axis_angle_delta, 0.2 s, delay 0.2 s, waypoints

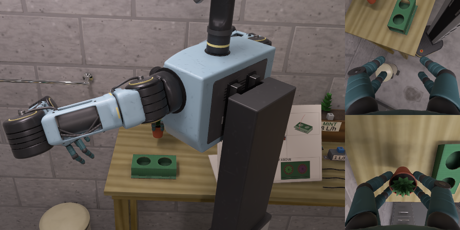R 428 -145 113, 1 0 -100, -72 70 0, 39, tips 19 -27 131, 19 29 131, -19 31 131, -19 -29 131. L 413 223 172, -12 -48 -87, -90 42 -11, 70, tips 19 43 131, 19 -43 131, -19 -43 131, -19 43 131. Base. Camera -484 728 927, 59 -62 -52, -71 -71 4

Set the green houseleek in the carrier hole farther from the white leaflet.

right position: -4.8 9.4 0.7; rotation: 0.88 0.48 0.02 0.1; gripper: 2.5; thumb: 0.0 0.8 -0.2; index: 0.0 -1.3 -0.3; middle: 0.0 -1.3 -0.2; ring: 0.0 1.2 -0.3
left position: 0.0 0.1 0.0; gripper: 7.0; thumb: 0.0 0.0 0.0; index: 0.0 0.0 0.0; middle: 0.0 0.0 0.0; ring: 0.0 0.0 0.0
base: 0.0 0.0 0.0
